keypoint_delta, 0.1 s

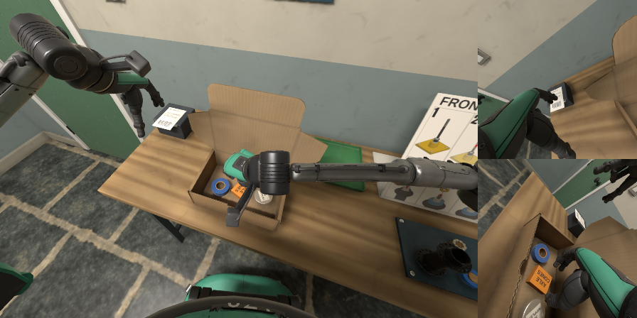R 7 439 267, 20 95 23, -76 1 64, 52, tips 15 13 125, 24 81 126, 7 80 126, -10 41 59, -22 41 54. L -227 290 366, 0 100 0, -8 0 -100, 96, tips 15 12 123, 23 -106 124, 6 -106 125, -10 -40 67, -22 -39 60. Base. Head 5 45. Camera 508, -1 79 62, 100 1 0

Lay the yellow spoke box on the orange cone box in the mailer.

R512456495509497504496500502t500500500i500500500m500500500r500500502l501498504 L500500500t500500500i500500500m500500500r500500501l500500500 B500500500 E500500
